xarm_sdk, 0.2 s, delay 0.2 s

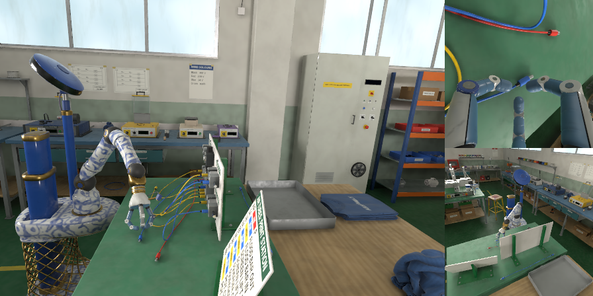R 432 -468 32, 15 -56 -82, -73 -62 29, 26, tips 0 -21 132, 19 11 132, -18 10 133. Base. Camera 594 -1508 647, 15 96 -24, 99 -14 4
arm.set_servo_cartesian([432.0, -467.9, 32.2, 160.5, -30.1, -39.5])
arm.set_gripper_position(158)
arm.move_thumb(0.0, -21.3, 132.5)
arm.move_index(18.5, 10.7, 132.4)
arm.move_middle(-18.1, 10.4, 132.7)
base.move(0.0, 0.0, 0.0)

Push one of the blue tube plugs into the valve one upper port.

arm.set_servo_cartesian([431.4, -470.1, 29.3, 160.3, -29.9, -40.9])
arm.set_gripper_position(162)
arm.move_thumb(0.0, -21.2, 132.4)
arm.move_index(18.6, 10.8, 132.3)
arm.move_middle(-17.6, 10.5, 132.8)
base.move(0.1, 0.0, 0.0)
